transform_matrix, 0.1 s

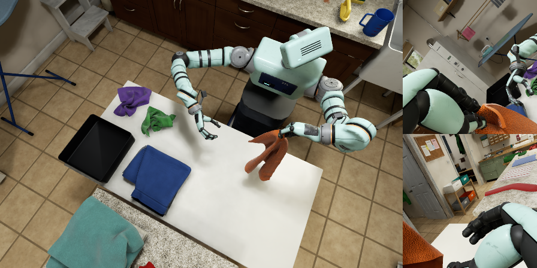R 554 -155 1114, -13 92 -37, 99 13 -1, 36, tips 13 15 105, 18 63 106, 3 64 105. L 544 72 1312, 11 -41 -91, -24 87 -42, 0, tips 13 -30 104, 18 -42 105, 3 -43 104. Base. Camera 923 -51 2014, -34 -16 -93, -45 89 1
right matrix: -0.037 0.991 -0.130 0.554 0.372 0.134 0.918 -0.155 0.927 -0.014 -0.374 1.114; gripper: 0.036; thumb: 0.013 0.015 0.105; index: 0.018 0.063 0.106; middle: 0.003 0.064 0.105
left matrix: -0.965 -0.238 0.109 0.544 -0.262 0.874 -0.409 0.072 0.002 -0.423 -0.906 1.312; gripper: 0.000; thumb: 0.013 -0.030 0.104; index: 0.018 -0.042 0.105; middle: 0.003 -0.043 0.104
base: 0.000 0.000 0.000

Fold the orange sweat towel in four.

right matrix: -0.075 0.969 -0.235 0.569 0.324 0.246 0.914 -0.127 0.943 -0.008 -0.332 1.133; gripper: 0.030; thumb: 0.013 0.019 0.104; index: 0.018 0.058 0.105; middle: 0.003 0.062 0.104
left matrix: -0.965 -0.237 0.109 0.544 -0.261 0.874 -0.410 0.072 0.002 -0.424 -0.906 1.313; thumb: 0.018 -0.068 0.081; index: 0.014 -0.014 0.088; middle: 0.004 -0.032 0.098
